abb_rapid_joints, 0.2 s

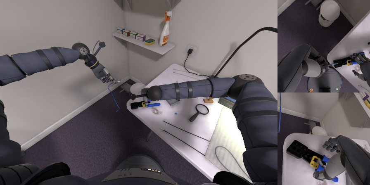R joints 85 27 -106 112 39 -67 86, 503 -22 800, 0 0 -100, 97 25 0, 75, tips 15 2 124, 21 92 126, 4 92 125, -12 93 122, -28 94 107. L joints 101 51 -105 90 -65 66 -105, 541 171 932, -42 -69 -59, -64 -24 73, 0, tips 16 -41 124, 17 -54 125, 6 -46 62, -10 -43 56, -22 -42 51. Torso joints 616. Base. Head 2 50. Camera 127 3 1323, 65 3 -76, 4 -100 0
T_ROB_R: MoveAbsJ [84.7,27.1,-106.4,111.9,39.4,-67.5,86.0], vmax, fine, tool0;
T_ROB_R: g_MoveTo 75.1;
T_ROB_R: Set_thumb [15.3,1.7,124.2];
T_ROB_R: Set_index [20.9,91.8,125.5];
T_ROB_R: Set_middle [4.4,91.7,125.1];
T_ROB_R: Set_ring [-12.2,92.8,121.5];
T_ROB_R: Set_little [-27.8,94.1,107.4];
T_ROB_L: MoveAbsJ [100.6,50.6,-105.1,90.3,-64.8,66.2,-105.3], vmax, fine, tool0;
T_ROB_L: g_MoveTo 0.0;
T_ROB_L: Set_thumb [15.8,-41.2,124.4];
T_ROB_L: Set_index [16.9,-53.5,125.4];
T_ROB_L: Set_middle [6.3,-45.5,62.3];
T_ROB_L: Set_ring [-10.0,-43.1,55.6];
T_ROB_L: Set_little [-21.8,-41.7,51.2];
Set_torso [615.6];
Set_base [0.0,0.0,0.0];
Set_head [2.4,49.6];

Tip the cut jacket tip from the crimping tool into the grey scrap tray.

T_ROB_R: MoveAbsJ [83.4,26.2,-108.0,110.7,37.4,-66.7,87.9], vmax, fine, tool0;
T_ROB_R: g_MoveTo 74.9;
T_ROB_R: Set_thumb [15.4,1.7,124.1];
T_ROB_R: Set_index [20.9,91.5,125.7];
T_ROB_R: Set_middle [4.4,91.2,125.0];
T_ROB_R: Set_ring [-12.3,92.6,121.6];
T_ROB_R: Set_little [-27.8,94.2,107.5];
T_ROB_L: MoveAbsJ [100.7,50.6,-105.1,90.4,-64.8,66.2,-105.3], vmax, fine, tool0;
T_ROB_L: Set_thumb [18.0,-51.9,120.6];
T_ROB_L: Set_index [18.3,-43.5,121.6];
T_ROB_L: Set_middle [6.3,-45.5,62.2];
T_ROB_L: Set_ring [-10.2,-43.4,55.4];
T_ROB_L: Set_little [-21.4,-41.7,51.2];
